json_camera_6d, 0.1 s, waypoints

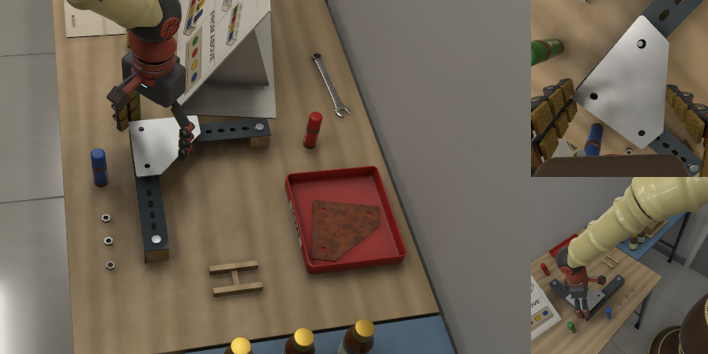R -189 -69 1291, -10 59 80, 83 49 -26, 108. Camera 1079, 11 -59 -80
{"arm": {"position": [-0.189, -0.069, 1.291], "rotation": [0.546, -0.640, 0.541, 0.831, 0.494, -0.255], "gripper": 0.108}}

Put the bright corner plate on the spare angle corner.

{"arm": {"position": [-0.190, -0.065, 1.298], "rotation": [0.548, -0.641, 0.537, 0.831, 0.492, -0.260], "gripper": 0.099}}
